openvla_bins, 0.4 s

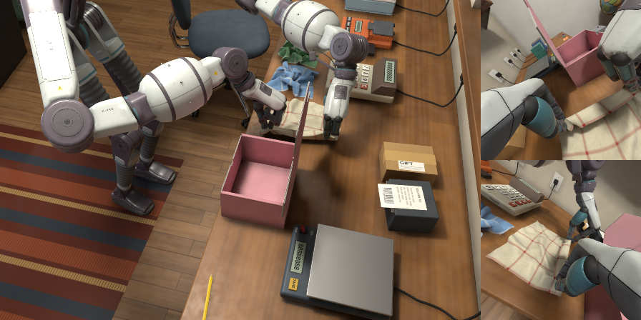R 85 -111 1351, -1 66 75, 97 19 -15, 0, tips 21 49 154, 25 66 155, 9 56 79. L 264 -84 1322, -1 66 75, 16 -74 66, 0, tips 20 -47 153, 25 -66 155, 9 -56 79. Base. Camera 1743, 0 -66 -75

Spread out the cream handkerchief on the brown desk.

123 151 126 128 128 128 1 128 128 128 128 128 128 128 128 128 123 152 126 128 128 128 0 128 128 128 128 128 128 128 128 128 128 128 128
